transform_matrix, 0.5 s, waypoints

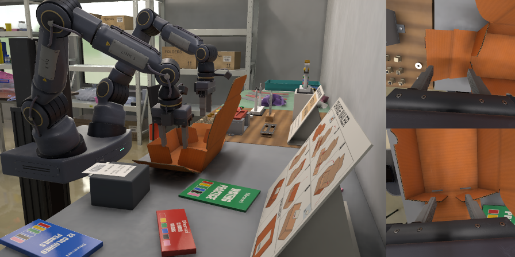R 483 -142 912, 1 20 -98, 100 -2 0, 59. L 488 188 954, 1 1 -100, -2 -100 -1, 70. Base. Camera 838 -1050 1195, -30 92 -24, 95 31 1
right matrix: 0.015 1.000 0.005 0.483 0.979 -0.016 0.202 -0.142 0.202 0.002 -0.979 0.912; gripper: 0.059
left matrix: 1.000 -0.018 0.005 0.488 -0.018 -1.000 0.006 0.188 0.005 -0.006 -1.000 0.954; gripper: 0.070
base: 0.000 0.000 0.000

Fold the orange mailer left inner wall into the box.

right matrix: 0.013 1.000 -0.003 0.482 0.979 -0.012 0.203 -0.142 0.203 -0.006 -0.979 0.909; gripper: 0.060
left matrix: 1.000 -0.003 0.003 0.492 -0.003 -1.000 0.004 0.305 0.003 -0.004 -1.000 0.944
